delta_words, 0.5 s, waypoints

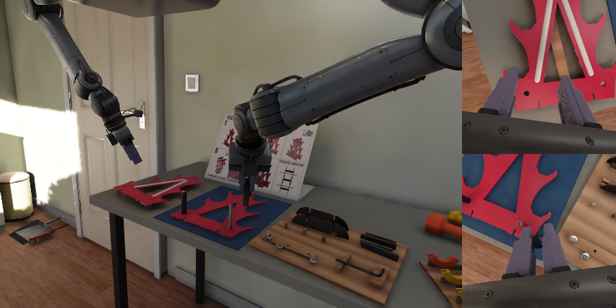R 49 249 708, 0 86 50, 100 0 -1, 15. L -332 272 1015, 36 91 22, 52 0 -85, 52. Base. Camera 400, 1 24 97, 100 -4 0

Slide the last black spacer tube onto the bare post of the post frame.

R left 36 down 1 away 6 ccw 3 close 3 L right 0
